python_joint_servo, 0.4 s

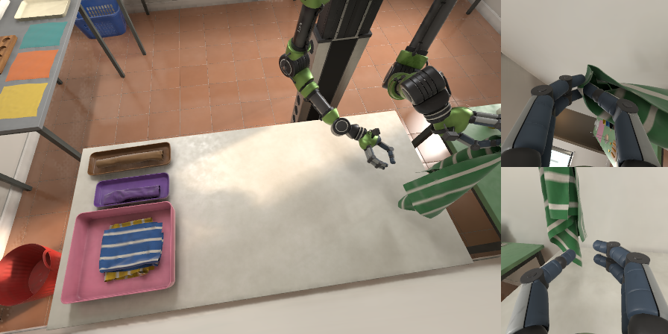R joints -29 -16 90 116 -31 -30, 499 35 205, 96 29 -2, 29 -96 1, 26, tips 0 -22 146, 12 21 147, -12 21 146. L joints -37 25 108 -57 -100 58, 628 99 555, 69 71 15, 24 -3 -97, 0, tips 0 5 142, 12 -7 145, -12 -7 145. Torso joints 766. Base. Camera 844 -563 1057, -44 6 -90, 16 99 -1
right.servo_j([-0.508, -0.271, 1.571, 2.017, -0.538, -0.516])
right.gripper.move(0.026)
right.move_thumb(0.000, -0.022, 0.146)
right.move_index(0.012, 0.021, 0.147)
right.move_middle(-0.012, 0.021, 0.146)
left.servo_j([-0.637, 0.434, 1.893, -0.997, -1.750, 1.016])
left.gripper.move(0.000)
left.move_thumb(0.000, 0.005, 0.142)
left.move_index(0.012, -0.007, 0.145)
left.move_middle(-0.012, -0.007, 0.145)
torso.move(0.766)
base.move(0.000, 0.000, 0.000)

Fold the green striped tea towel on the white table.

right.servo_j([-0.519, -0.162, 1.475, 2.049, -0.506, -0.546])
right.gripper.move(0.024)
right.move_thumb(0.000, -0.021, 0.146)
left.servo_j([-0.637, 0.434, 1.894, -0.998, -1.750, 1.016])
left.move_thumb(0.000, -0.005, 0.137)
left.move_index(0.012, 0.003, 0.141)
left.move_middle(-0.012, 0.003, 0.141)
